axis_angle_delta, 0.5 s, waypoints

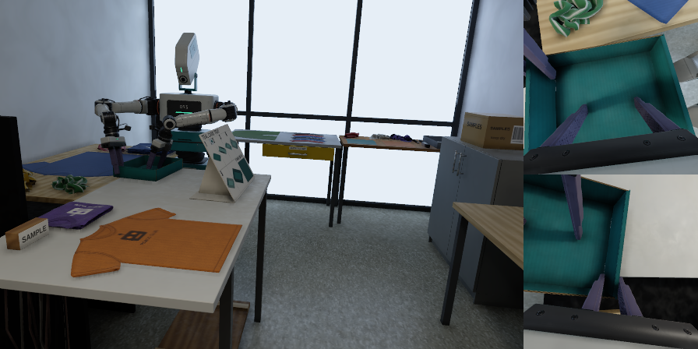R 609 -168 29, 16 24 -96, 98 -12 13, 29. L 475 -51 18, -5 -35 -94, -99 13 0, 109. Base. Camera 2278 708 480, -96 -11 -24, -12 99 4

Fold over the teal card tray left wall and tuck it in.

right position: 0.3 -0.2 -0.7; rotation: 0.37 -0.81 -0.47 0.6; gripper: 1.9
left position: -0.1 0.0 -1.1; rotation: 0.92 0.17 -0.34 0.3; gripper: 10.9
base: 0.0 0.0 0.0
